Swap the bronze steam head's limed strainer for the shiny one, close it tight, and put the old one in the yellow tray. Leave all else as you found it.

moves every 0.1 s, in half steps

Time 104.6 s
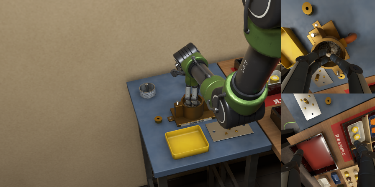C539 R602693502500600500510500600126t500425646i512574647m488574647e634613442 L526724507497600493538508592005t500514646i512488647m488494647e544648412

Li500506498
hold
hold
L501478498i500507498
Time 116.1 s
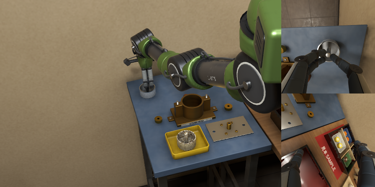C539 R602706501473575561518442580126t500425646i512574647m488574647e648688406 L484728544500600492491508599009t500513646i512487647m488487647e519650454

Lt500497500i500501500m500505500
Lt500500499m500505500
Lm500506500
Lt500496498i500504498m500501499
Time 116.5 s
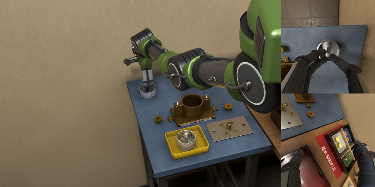C539 R602706501473575561518442580126t500425646i512574647m488574647e648688406 L484727544500600492491508599005t500512646i512487647m488493647e519650454

Lt500492498i500506498m500502498
hold
Li500506498
Li500507498
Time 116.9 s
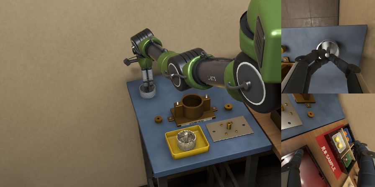C539 R602706501473575561518442580126t500425646i512574647m488574647e648688406 L484728544500600492491508599002t500509646i512486647m488495645e519650454

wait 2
R501496498 L503492495
R501488498e500488504 L503484495e498484503
R501474498e500474504 L503472495e498470503
R502460497e501458503 L502456497e497450505
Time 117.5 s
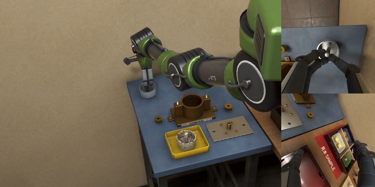C539 R602704501473575561518442580126t500425646i512574647m488574647e648686406 L484726544500600492491508599001t500509645i512486648m488495645e520649454

R502446497e500450504 L503444495e498446503
R502436497e498444508 L503432495e500448500
R502438497e499444506 L503434495e500446500
R502440497e499446506 L503436495t500496498i500509497e499444502
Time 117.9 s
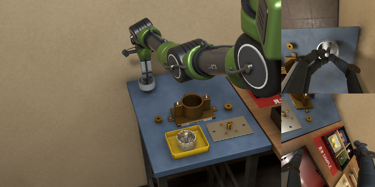C539 R602694501473575561518442579126t500425646i512574647m488574647e648677407 L484715544500600492491508599001t500509645i512486648m488495645e520641453

R504446498e500446504 L503442495e498440503
R503446499e500446504 L503444495e497440505
R503446499e500446504 L502444497e497438505
R502446497e500448504 L502444497e497440505
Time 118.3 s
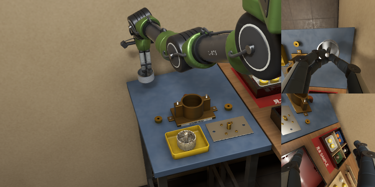C539 R602685501473575561518442580126t500425646i512574647m488574647e648668407 L484706544500600492491508599002t500510645i512487647m488495645e520632453

R502450497e501450503 L502448497e497440505
R502452497e501450503 L503448495e497442505
R501450498e501448503 L503446495e498442503
R502448497e500446504 L503446495e498440503
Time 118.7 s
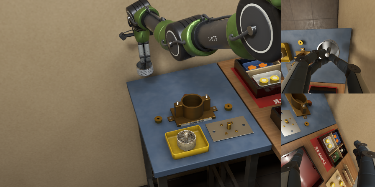C539 R602676501473575561518442580126t500425646i512574647m488574647e648659407 L484697544500600492491508599002t500510645i512487647m488495645e520623453

R502448497e500446504 L503446495e499440506
R502448497e500448504 L505446496e499440506
R502452497e501448503 L505448496e499440506
R502462497e500450500 L503458495e497432510
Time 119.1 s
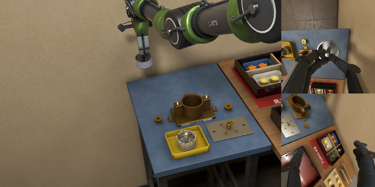C539 R602667501473575561518442580126t500425646i512574647m488574647e648650407 L484688544500600492491508599002t500510645i512487647m488495645e520614453

R502476497e500464500 L503472495e495448509
hold
hold
hold
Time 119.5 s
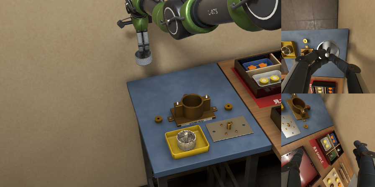C539 R602664501473575560518442580126t500425646i512574647m488574647e648646406 L484686544500600492491508599002t500510645i512487647m488495645e520608454

R503496499 L516502484500502500500
L532510470500506500500
L556524447500510500500
L573530434500514500500
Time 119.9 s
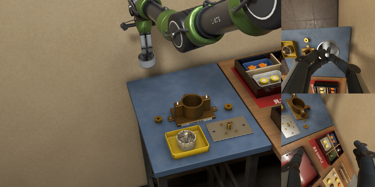C539 R602664501473575561518442580126t500425646i512574647m488574647e648646406 L488688541500600492494508599002t500510645i512487647m488495645e523618448

L585538422500518500500
L589540420500520500500
L589542420501520498500
L589542420501520498500
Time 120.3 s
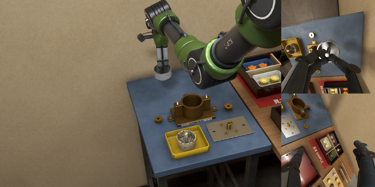C539 R602664501473575561518442580126t500425646i512574647m488574647e648646406 L503695527499600492505508600002t500510645i512487647m488495645e533636433

L588544422501522498500
L588542422500522500500
L582540428498518499500
L573534434498514499500
